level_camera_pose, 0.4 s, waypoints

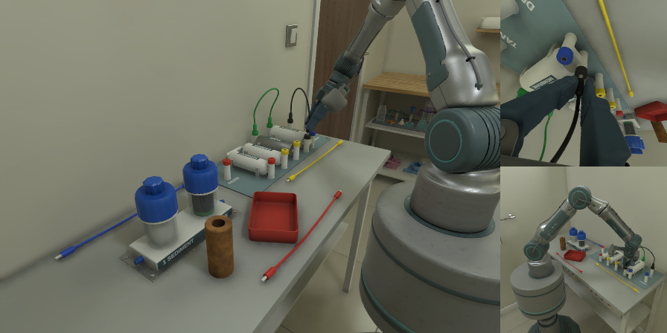R 221 402 1091, -47 87 -12, 9 -8 -99, 11. Base. Camera 508, 0 46 89, 100 0 0
R555601523453587488509492401011 B500500500

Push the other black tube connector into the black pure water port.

R555603523453587488509492401000
